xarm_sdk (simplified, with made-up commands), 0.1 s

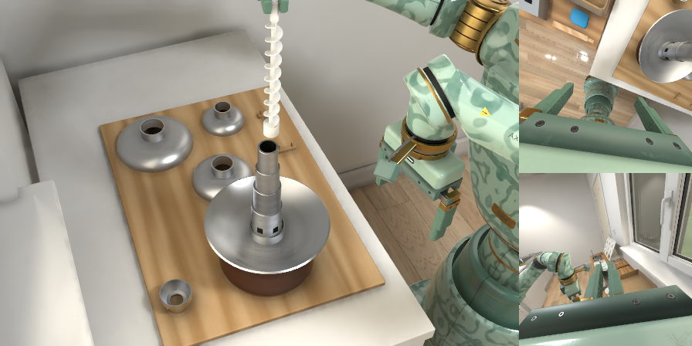R 587 -179 561, 38 92 -9, 92 -38 1, 11. L 487 38 313, 0 0 -100, 0 -100 0, 110. Base. Camera 992 452 1045, -35 -58 -74, -86 51 0
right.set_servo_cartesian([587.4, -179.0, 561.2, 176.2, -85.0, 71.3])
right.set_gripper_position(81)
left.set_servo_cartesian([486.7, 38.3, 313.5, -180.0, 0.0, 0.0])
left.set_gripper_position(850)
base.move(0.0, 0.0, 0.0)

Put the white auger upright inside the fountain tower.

right.set_servo_cartesian([593.8, -177.9, 555.2, 178.1, -86.9, 69.2])
right.set_gripper_position(2)
left.set_servo_cartesian([486.5, 38.3, 313.3, -180.0, 0.0, 0.0])
